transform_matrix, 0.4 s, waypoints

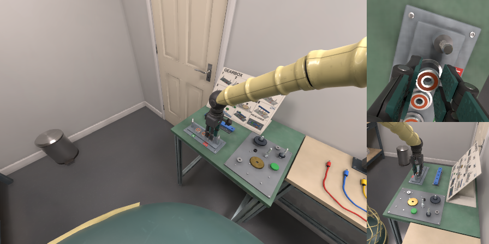R 620 254 54, 0 1 -100, -99 11 0, 27. Camera 116 51 640, 57 45 -69, 63 -78 0
matrix: -0.111 -0.994 0.001 0.620 -0.994 0.111 0.008 0.254 -0.008 -0.001 -1.000 0.054; gripper: 0.027

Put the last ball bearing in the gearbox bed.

matrix: -0.110 -0.994 0.005 0.619 -0.994 0.110 0.009 0.254 -0.009 -0.004 -1.000 0.044; gripper: 0.000
